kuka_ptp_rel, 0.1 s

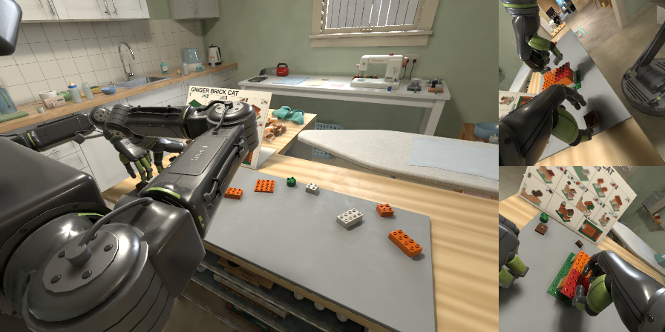R joints 97 -9 -91 94 62 -101 109, 412 138 113, -1 0 -100, 99 -17 -1, 11, tips 17 29 106, 18 65 108, 7 43 74, -10 40 66, -21 39 59. L joints 44 73 -41 106 113 -78 -62, 387 300 60, 1 -3 -100, -6 100 -3, 46, tips 15 -16 124, 24 -77 125, 6 -77 125, -10 -40 66, -21 -39 59. Torso joints 376. Base. Camera 0 -407 490, 72 47 -51, 52 -86 -6

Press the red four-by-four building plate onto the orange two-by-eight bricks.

R: PTP_REL {A1 -0.14, A2 1.34, A3 -0.09, A4 1.38, A5 -0.69, A6 2.17, A7 -3.07}
R: GRIP(2.1)
L: GRIP(45.6)
